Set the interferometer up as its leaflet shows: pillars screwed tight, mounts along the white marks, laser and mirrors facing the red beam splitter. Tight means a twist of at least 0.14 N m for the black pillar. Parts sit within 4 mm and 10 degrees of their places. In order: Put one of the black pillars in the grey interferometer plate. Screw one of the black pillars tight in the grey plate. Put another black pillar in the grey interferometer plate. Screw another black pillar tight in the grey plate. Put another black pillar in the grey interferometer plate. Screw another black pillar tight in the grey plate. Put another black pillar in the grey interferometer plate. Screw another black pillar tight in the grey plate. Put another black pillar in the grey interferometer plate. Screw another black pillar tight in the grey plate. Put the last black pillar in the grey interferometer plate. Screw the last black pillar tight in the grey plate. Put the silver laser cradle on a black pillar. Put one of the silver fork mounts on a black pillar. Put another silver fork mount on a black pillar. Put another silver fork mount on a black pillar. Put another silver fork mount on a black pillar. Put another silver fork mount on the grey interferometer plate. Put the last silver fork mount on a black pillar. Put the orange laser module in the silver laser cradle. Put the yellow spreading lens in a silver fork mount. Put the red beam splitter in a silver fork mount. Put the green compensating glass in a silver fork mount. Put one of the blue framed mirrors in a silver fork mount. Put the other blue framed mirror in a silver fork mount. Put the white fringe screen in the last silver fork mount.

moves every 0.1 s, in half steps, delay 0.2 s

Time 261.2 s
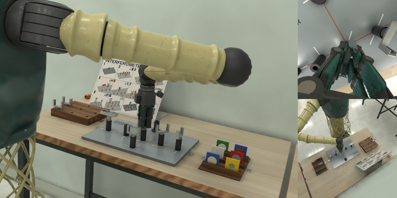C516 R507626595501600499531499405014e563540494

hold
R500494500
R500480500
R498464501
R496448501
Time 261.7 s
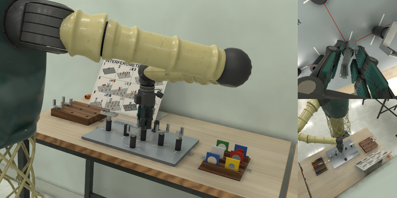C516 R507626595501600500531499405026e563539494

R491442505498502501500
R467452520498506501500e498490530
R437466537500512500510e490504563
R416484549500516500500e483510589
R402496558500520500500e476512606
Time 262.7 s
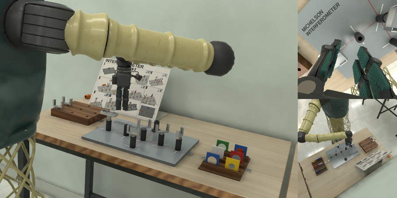C516 R477612613500600499511499401036e556539525

R391506562503522501500e435522604
R392506562503522501500e431520599
R393506563502522499500e424520597
R393508563502522499500e418520593
R393506563503522501500e418518584
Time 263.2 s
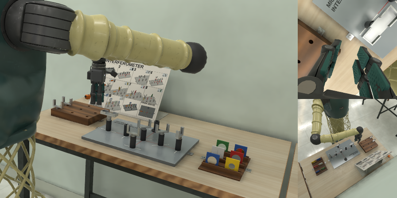C516 R444614633500600499487499401036e535546561

R392506562503520501500e414518579
R392506562503520501500e407514578
R396508560502522499500e406516570
R402512558502520499500e409518560
R414524552503518501500e416520549
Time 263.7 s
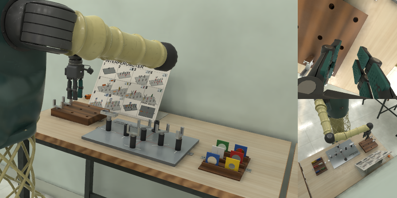C516 R418616649500600499469499405036e515549580

R432536541503514501500e430522536
R462550524503508501500e457530515
R488560508e483532500
R501554502e495530493
R504540501
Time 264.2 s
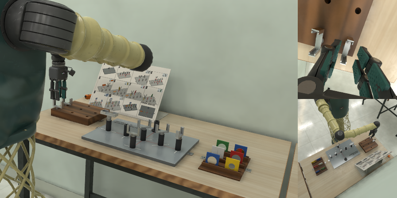C516 R396626662500600499454499411036e493557592

R502522499
hold
R502500499
hold
hold
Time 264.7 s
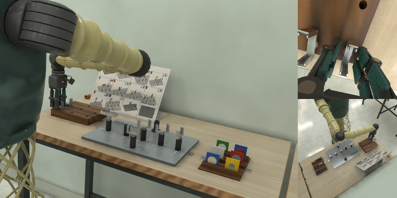C516 R397633662500600500455500411036e493560591

hold
hold
R502500499
hold
hold
hold
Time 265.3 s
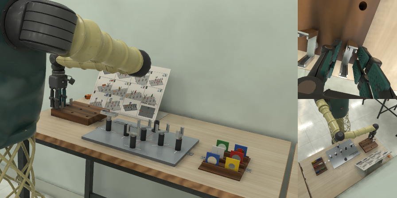C516 R397633662500600500455500411036e493560591

R498500501500500500464
hold
hold
hold
hold
hold
